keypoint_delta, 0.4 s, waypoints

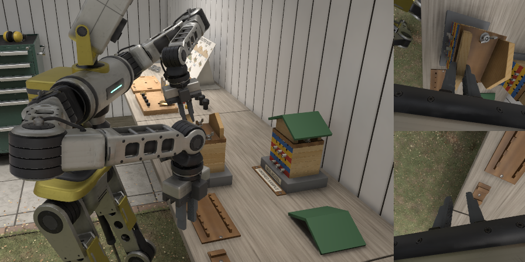R -15 534 695, 0 100 0, 60 0 80, 26. L -21 453 1108, 21 98 5, 94 -22 25, 13. Base. Camera 666, 1 41 91, 100 -1 0

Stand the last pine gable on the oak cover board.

R500500500500500500499500500 L527500507457510488465499490 B500500500
